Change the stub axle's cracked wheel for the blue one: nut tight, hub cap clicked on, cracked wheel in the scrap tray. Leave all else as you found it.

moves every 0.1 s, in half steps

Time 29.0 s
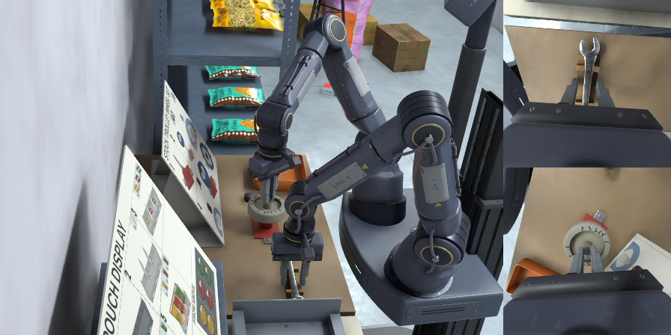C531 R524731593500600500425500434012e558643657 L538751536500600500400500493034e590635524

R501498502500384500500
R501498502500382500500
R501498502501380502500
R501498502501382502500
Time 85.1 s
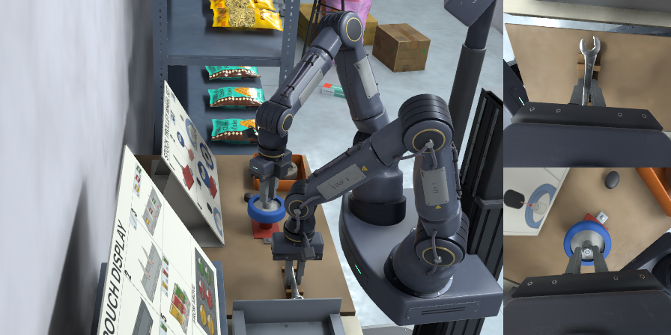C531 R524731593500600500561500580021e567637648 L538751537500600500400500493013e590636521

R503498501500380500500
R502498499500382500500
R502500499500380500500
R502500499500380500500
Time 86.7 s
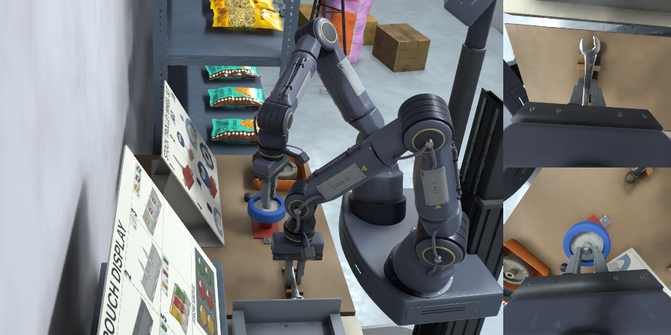C531 R524731593500600500449500414021e553648661 L539751537500600500400500493013e590636521

R502498499500384500500e473528519
R503498501500380500500
R501500502500380500500
R503500501500382500500
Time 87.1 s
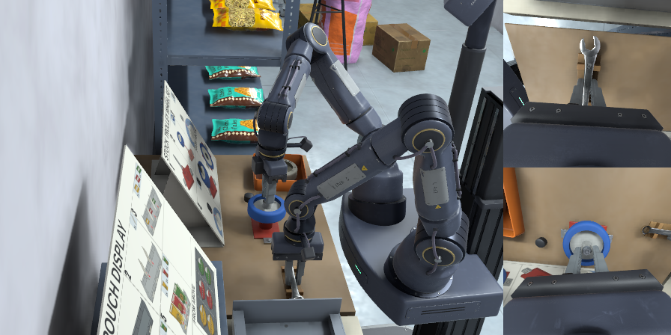C531 R524731593500600500539500408021e548653665 L539751537500600500400500493013e590636521

R503500501500380500500
R502498499500384500500e470540516
R502498499500408500500
R502500499500450500500
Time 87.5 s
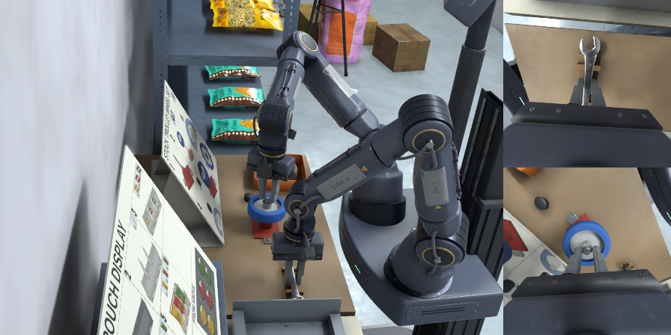C531 R524731593500600500590500456021e543660668 L539751537500600500400500493013e590636521

hold
hold
hold
R501498502500502500479
hold
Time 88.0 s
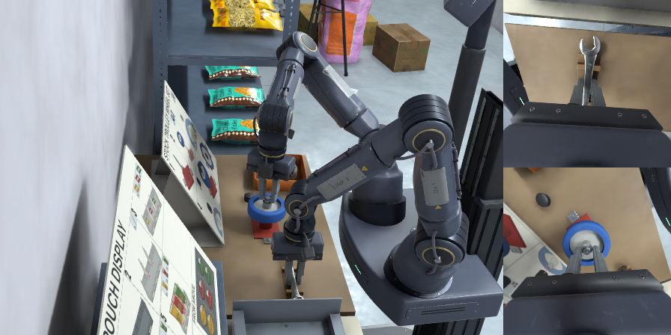C531 R524731593500600500591500458021e543661668 L539751537500600500400500493013e590636521

hold
hold
hold
hold
R502500499500524500500
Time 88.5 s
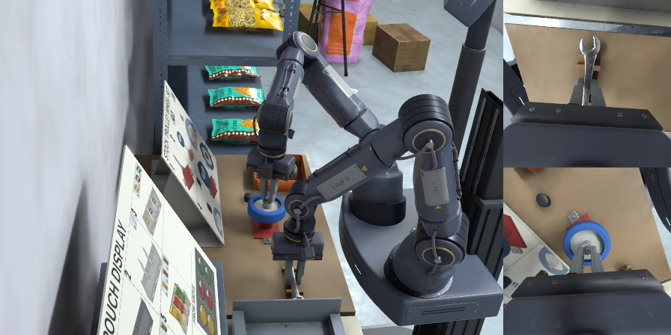C531 R524731593500600500591500458012e543661668 L539751537500600500400500493013e590636521

R502500499500568500500
R502500499500604500500
R502500499500616500500
R502500499500618500500
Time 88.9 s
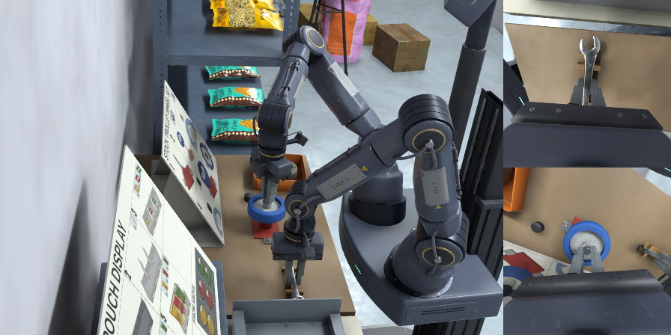C531 R524731593500600500550500413012e547655665 L539751537500600500400500493013e590636521

R502500499500620500500e523472487
R502500499501616502500
R502500499501618502500
R502500499500618500500
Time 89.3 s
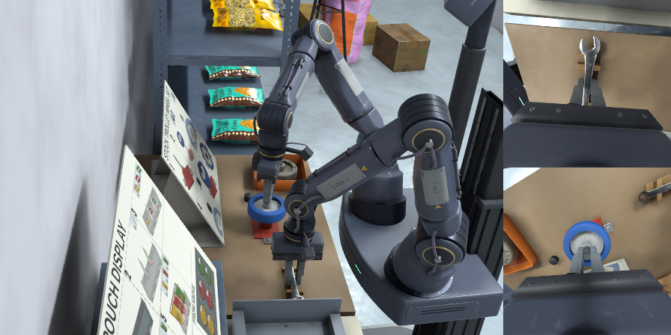C531 R524731593500600500468500405012e552649662 L538751537500600500400500493013e590636521

R502500499500618500500
R502500499500616500500
R502500499500616500500e516484487
R502500499500620500500
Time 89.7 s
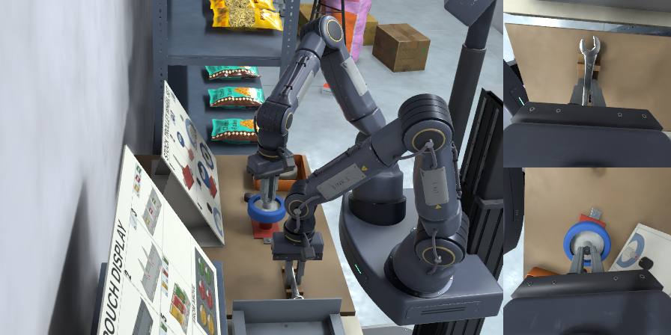C531 R524731593500600500413500450012e557645658 L539751537500600500400500493013e590636521

R502500499500620500500
R502500499500616500500
R502500499500620500500
R502500499500618500500
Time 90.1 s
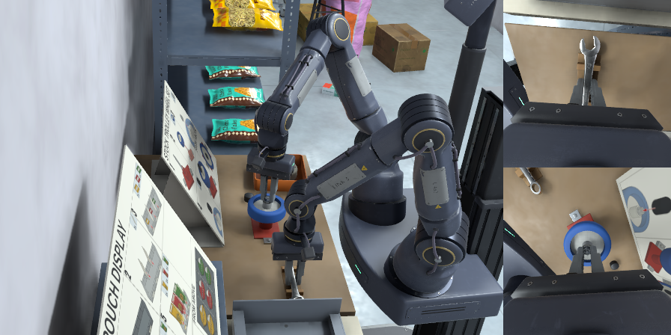C531 R524731593500600500409500542012e561641655 L539751537500600500400500493013e590636521

R502500499500616500500
R502500499500618500500
R502500499500620500500e508494488
R502500499500616500500
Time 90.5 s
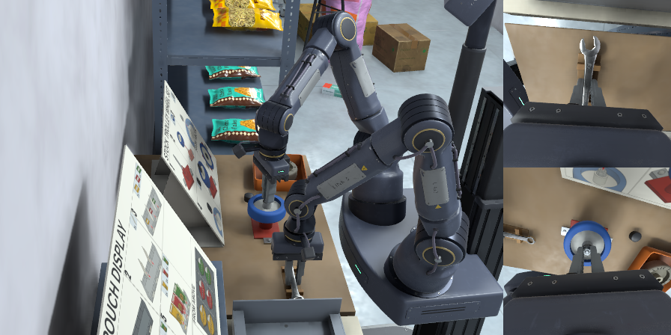C531 R524732593500600500470500595012e563639652 L539751537500600500400500493013e590636521

R502500499500618500500
R502500499500620500500
R502500499500616500500
R502500499500618500500
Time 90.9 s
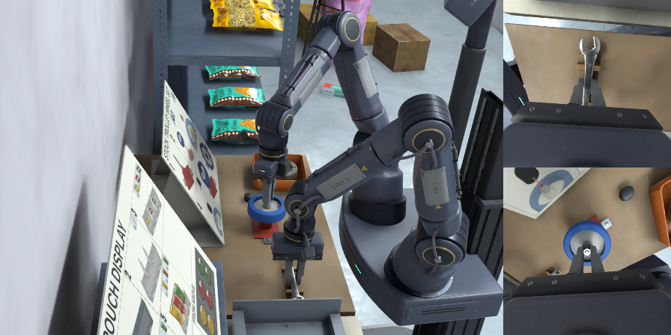C531 R524732593500600500542500591012e566637649 L539751537500600500400500493013e590636521

R502500499500616500500
R502500499498618501500
R502500499500620500500
R502500499500616500500
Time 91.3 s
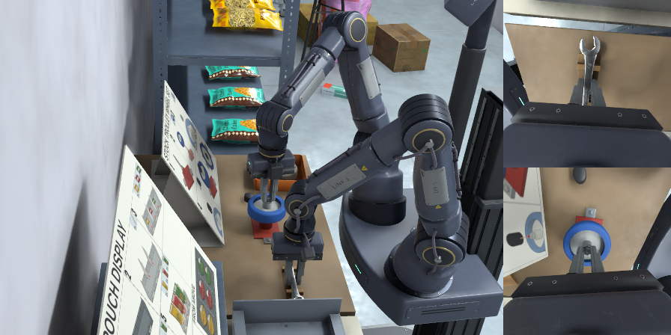C531 R524732593500600500598500520012e569636645 L539751537500600500400500493013e590636521

R502500499500618500500
R502500499498592501500e506498493
R502500499500550500500
hold
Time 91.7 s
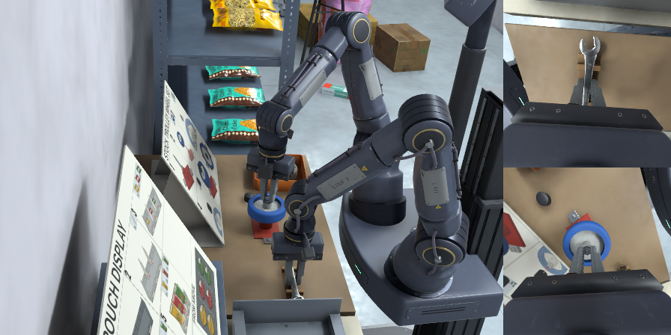C531 R524732593500600500591500458012e570635644 L539751537500600500400500493013e590636521

hold
hold
R502500499498500501510 L500486500500514500500
R502500499498500501509 L500474500500530500500
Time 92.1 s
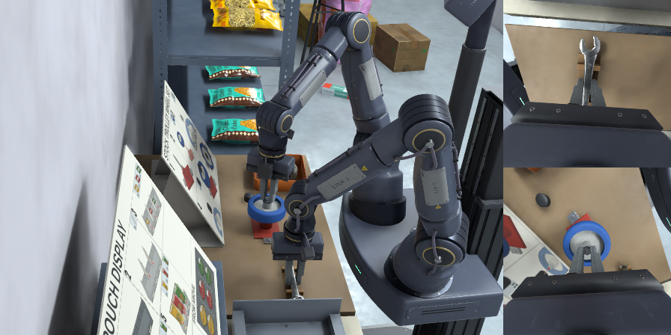C531 R524732593500600500591500458012e570635644 L538750537500600500400500496013e591636520

L503472501500538500500
L503480503500540500500
L506486504500540500500
L507486506500540500500
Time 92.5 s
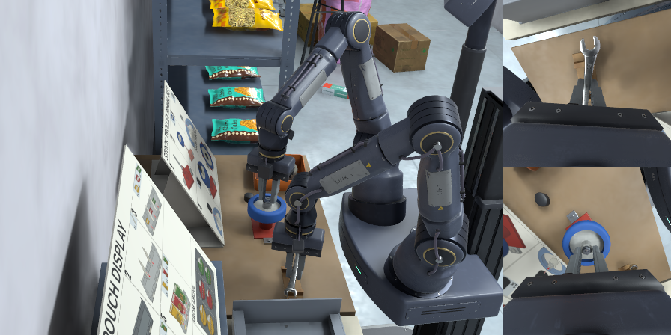C531 R524732593500600500591500458021e570635644 L539746537500600500403500524013e594635518

L507486508500538500500
R503498501500492500500 L507486508500540500500
R503498501500452500500 L507488508500540500500
R503498501500410500500 L507488508500540500500
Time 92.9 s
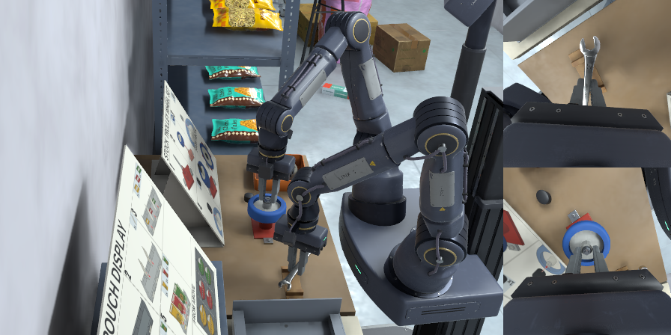C531 R525732593500600500595500470021e570635644 L540743539500600500413500550013e596635517

R501500502500388500500 L508488510500538500500
R500500500501380502500 L508488510500540500500
R502500499500382500500 L508488510500540500500
R503498501500384500500 L510488509500540500500
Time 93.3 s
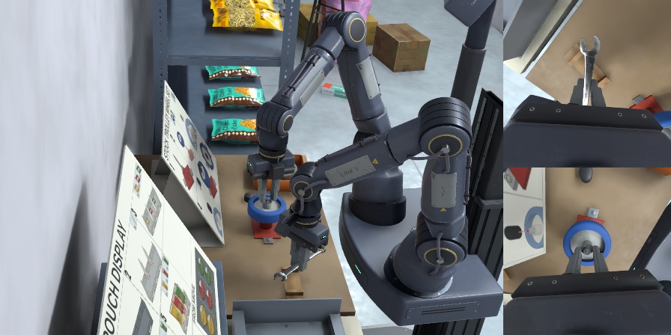C531 R524732593500600500588500548021e568636647 L541741540500600500431500572013e598634516

R501498502500380500500 L510488509500540500500
R503498501500380500500e481510518 L510488509500540500500
R502500499500382500500 L507488508500538500500
R500500500500382500500 L508488510500540500500
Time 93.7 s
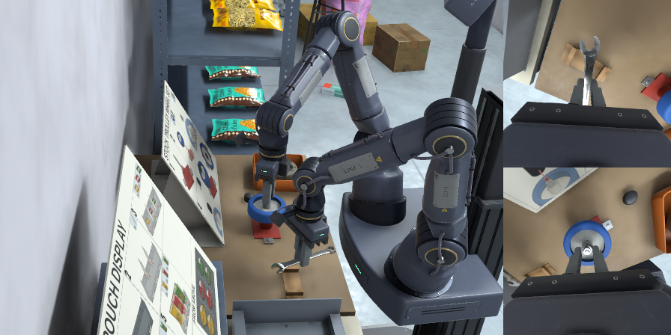C531 R525732593500600500533500594021e565638650 L543739542500600500451500587013e600634515

R502500499500380500500 L508488510500540500500
R503498501500384500500 L510488509500540500500
R503498501500382500500 L510488509500540500500
R503500501500382500500 L510488509500540500500
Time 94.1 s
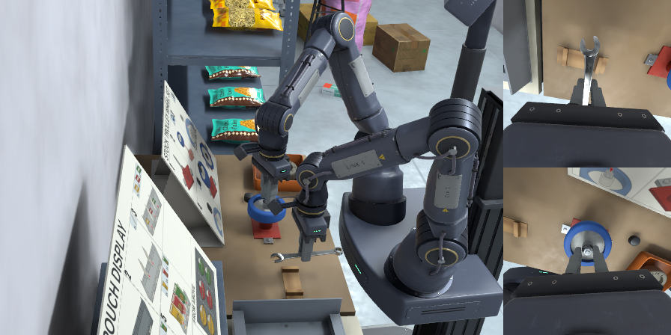C531 R524732593500600500452500588021e562640653 L544737544500600500478500597013e602634514

R502500499500382500500 L508490510500538500500
R501500502500382500500e481516518 L508490510500538500500
R501498502500382500500 L508488510500540500500
R501498502500384500500 L508486510500540500500
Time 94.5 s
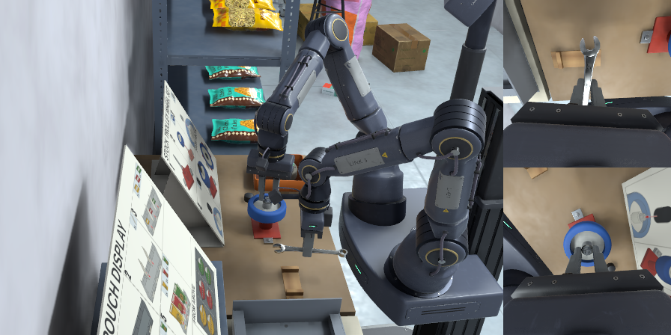C531 R524732593500600500401500512021e559643656 L546735546500600500509500600013e604634513

R502498499500384500500 L508488510500540500500
R502500499500380500500 L510488509500540500500
R502500499500382500500e477520518 L509490507500538500500
R503498501498382501500 L510488509500538500500
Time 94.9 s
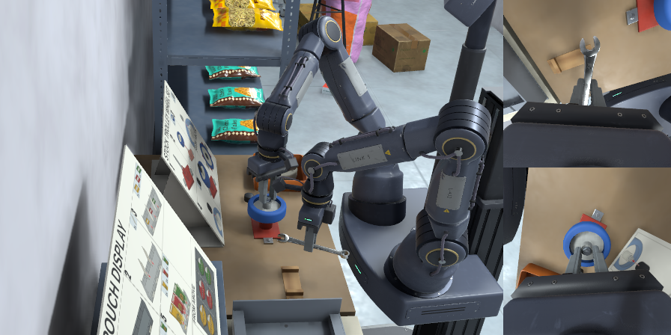C531 R524732593500600500425500434021e555646659 L548733547500600500537500593013e605634513

R503500501500384500500 L508488510500538500500
R503500501501384502500e474526517 L508488510500540500500
R502500499500380500500 L507488508500540500500
R500498500500380500500 L508488510500540500500
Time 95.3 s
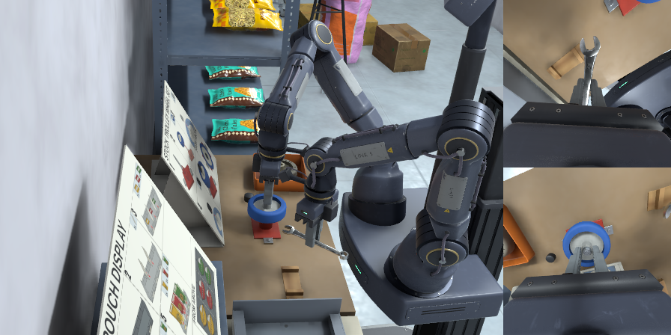C531 R524732593500600500499500400021e550651663 L549731549500600500562500579013e607634512

R502498499500384500500 L510488509500540500500
R503498501500384500500 L510488509500540500500
R503500501500382500500e471538518 L510488509500540500500
R503500501500390500500 L507490508500536500500
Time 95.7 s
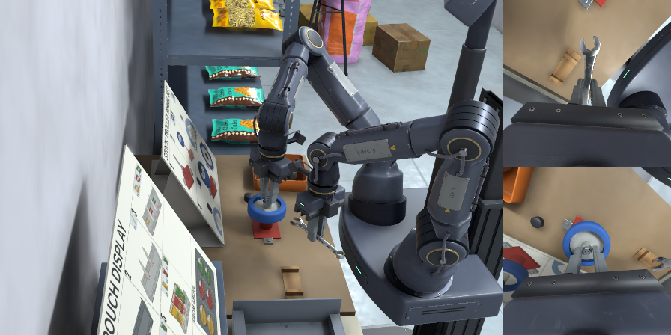C531 R524732593500600500574500432021e545658667 L551728551500600500582500558013e608634512

R502500499500430500500 L506494504500522500500
L503496503
hold
hold
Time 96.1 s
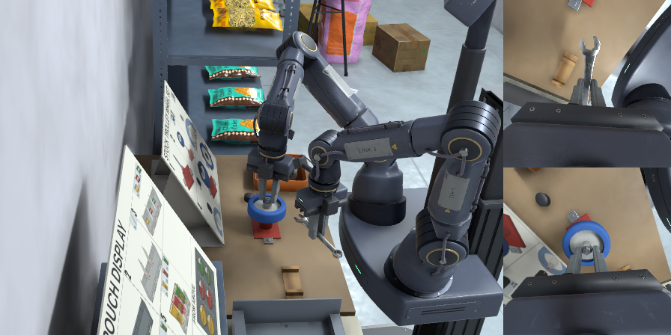C531 R524732593500600500591500458021e542661668 L551728552500600500587500549013e608634512

hold
R503498501500500500479
hold
hold
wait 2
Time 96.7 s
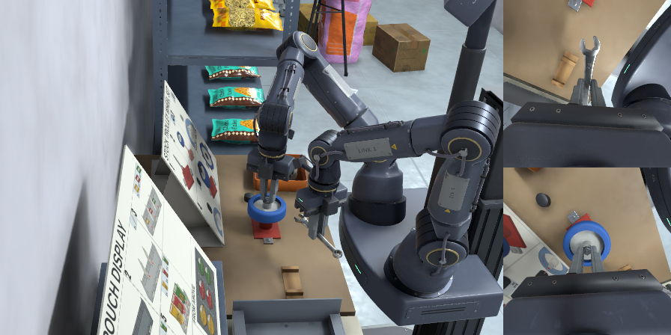C531 R524732593500600500591500458012e543661668 L551728552500600500587500549013e608634512

R502500499
R502500499500524500500
R502500499500568500500
R502500499500602500500
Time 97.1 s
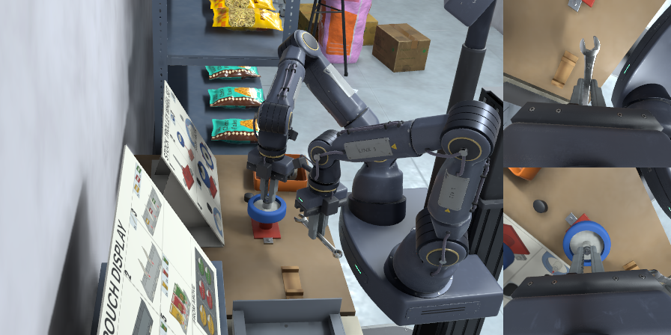C531 R524732593500600500580500440012e544659667 L551728552500600500587500549013e608634512

R502500499500614500500
R502500499500614500500e523472487
R502500499500616500500 L502498499
R502500499500616500500
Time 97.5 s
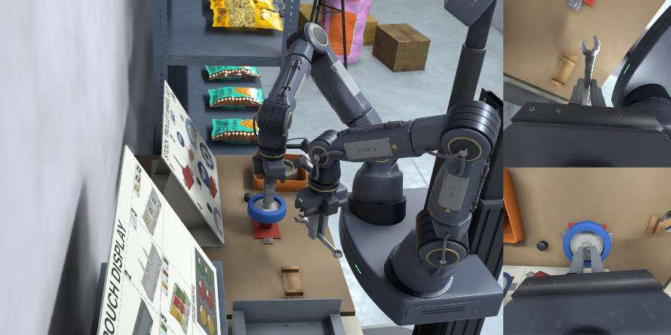C531 R524732593500600500522500402012e549652664 L551728552500600500587500549013e608634512

R502500499501616502500
R502500499501618502500
R502500499500614500500
R502500499500616500500e516484487
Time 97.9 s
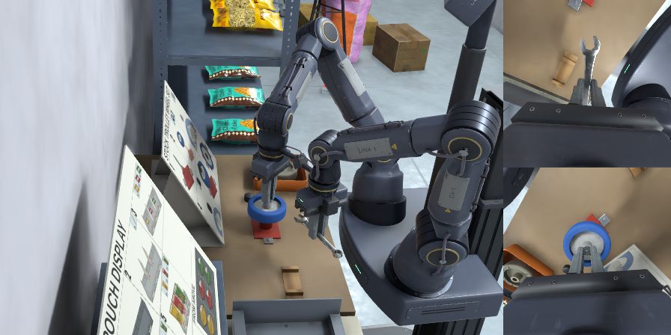C531 R524732593500600500442500418012e554647660 L551728552500600500587500549013e608634512

R502500499500614500500
R502500499500614500500
R502500499500616500500
R502500499500618500500
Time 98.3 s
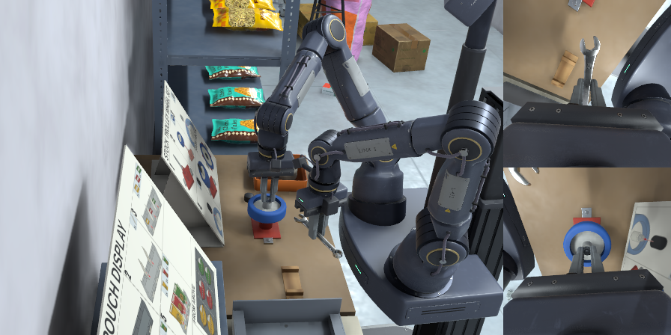C531 R524732593500600500400500495012e558643657 L551728552500600500587500549013e608634512

R502500499500618500500
R502500499500614500500
R502500499500616500500
R502500499500618500500
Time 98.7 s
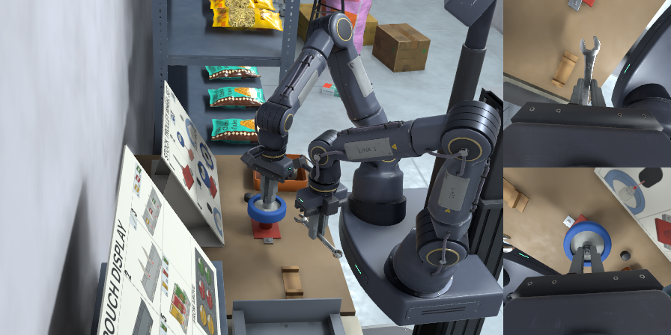C531 R524732593500600500430500571012e562640653 L551728552500600500587500549013e608634512

R502500499500614500500e508492488
R502500499500614500500
R502500499500616500500
R502500499500618500500
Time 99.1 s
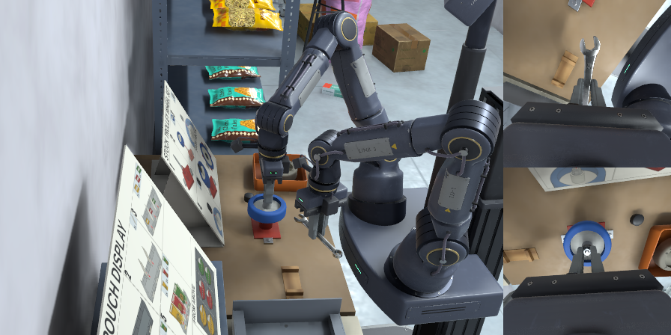C531 R524732593500600500503500600012e564638650 L551728552500600500587500549013e608634512

R502500499500616500500
R502500499500614500500
R502500499500614500500
R502500499500616500500
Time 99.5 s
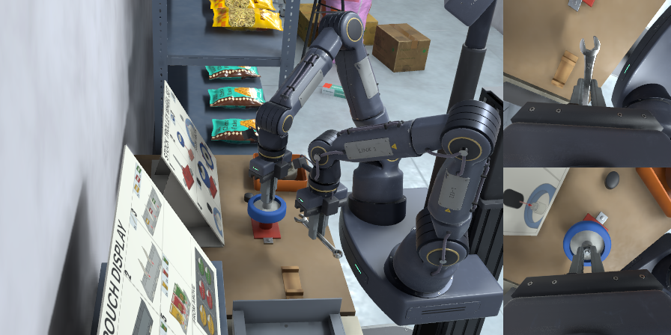C531 R524732593500600500575500566012e567637647 L551728552500600500587500549013e608634512

R502500499500616500500
R502500499498616501500e509496490
R502500499500614500500
R502500499500594500500
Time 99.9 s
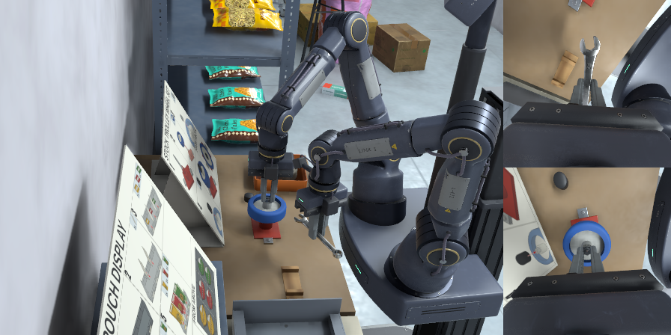C531 R524732593500600500600500500012e569635645 L551728552500600500587500549013e608634512

R502500499500550500500
hold
hold
R502500499500502500514
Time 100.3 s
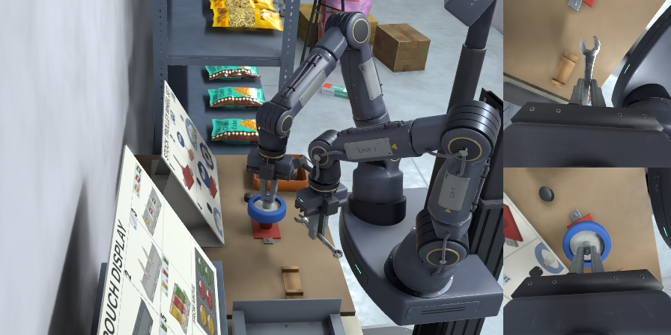C531 R524732593500600500595500469012e570635644 L551728552500600500587500549013e608634512

hold
hold
hold
hold
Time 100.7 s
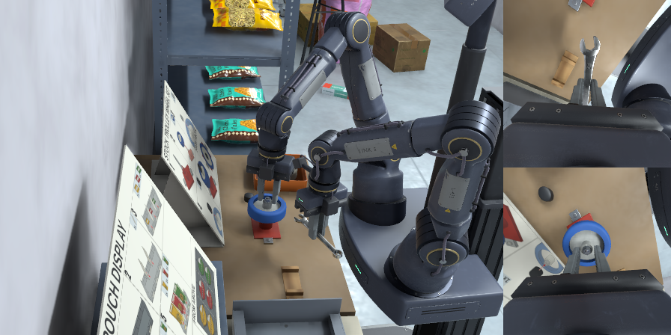C531 R524732593500600500595500468026e570635643 L551728552500600500587500549013e608634512

hold
R503492501500498500500
R500464506500488500500
R499436513498478501505 L500496504
R489442537498470501500 L486484525
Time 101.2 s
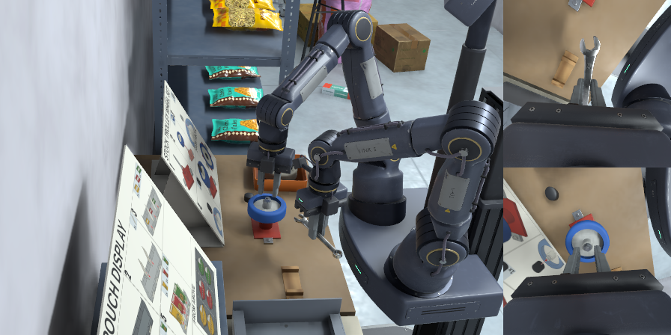C531 R524725594500600500597500476026e573634646 L551727552500600500587500550013e608634512

R481466559500466500509 L470472549498502501500
R471486578502464499500 L457478565
R470496587500462500503 L452490573
R470502587500462500500 L451504576
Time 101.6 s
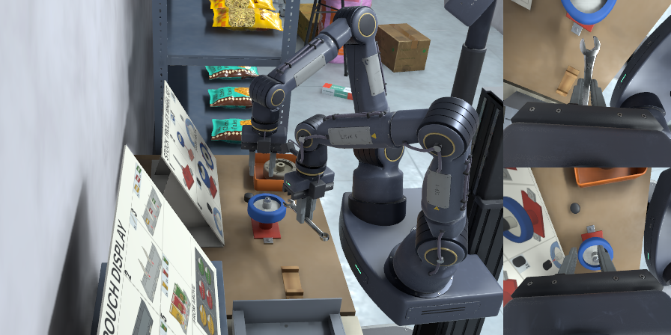C531 R519721608500600500600500501038e576634654 L543724564500600499587500549013e597634516

R474510580500462500503 L455514570
R479524565503462501500 L471536546
R486542551501462502503 L486552523
R492562529500464500500 L498540505503500501500
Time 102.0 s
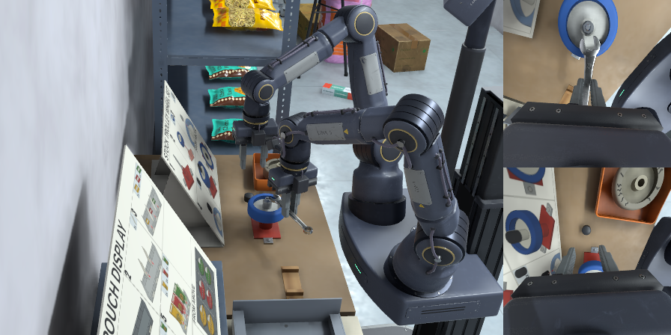C531 R514726622500600500596500527044e577635657 L536730574500600499587500549013e585637523

R497578514500464500500
R501586502500468500500
R503580501501472502500
R503552501
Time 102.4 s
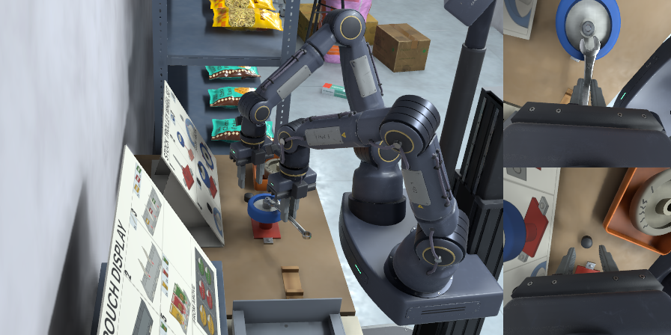C531 R514743624500600500587500549044e568637655 L536733574500600500587500549013e584638523

R502518499500494500503
hold
hold
hold
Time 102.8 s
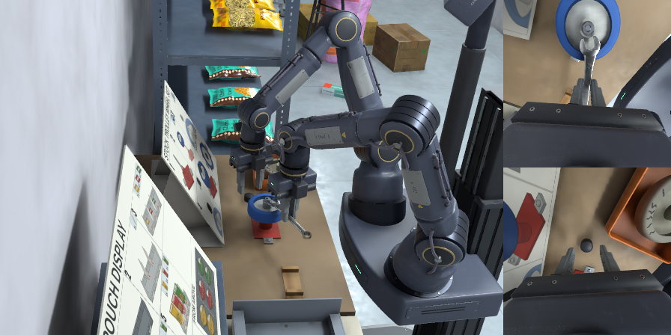C531 R514746624500600500586500551047e567638655 L536733574500600500587500549013e584638523

hold
hold
L497500503
L493500509500502500500
L494498511
